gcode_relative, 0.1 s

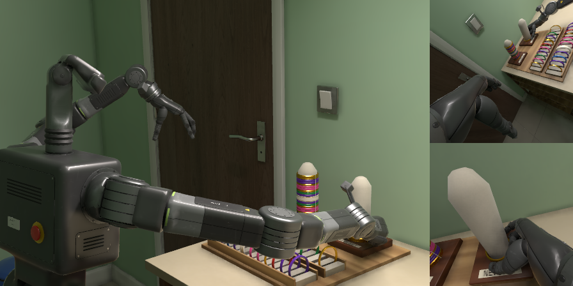R 720 -425 49, 42 65 -63, 84 -54 1, 48, tips 15 4 124, 15 87 125, 6 45 63, -10 43 56, -22 42 51. L 565 154 295, 0 0 -100, -73 68 0, 96, tips 15 12 123, 21 -106 124, 4 -106 125, -13 -107 122, -28 -104 102. Base. Camera -743 -1186 691, 73 65 -22, 66 -75 -3

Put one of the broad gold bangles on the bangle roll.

T1 G91 G1 X0.0 Y0.0 Z0.0 A0.0 B0.0 C0.0 S52.0
T1 M100 (thumb) 0.0 1.0 0.0
T1 M100 (middle) 0.0 -1.0 3.0
T1 M100 (ring) 0.0 -1.0 4.0
T1 M100 (little) -0.7 -1.1 4.3
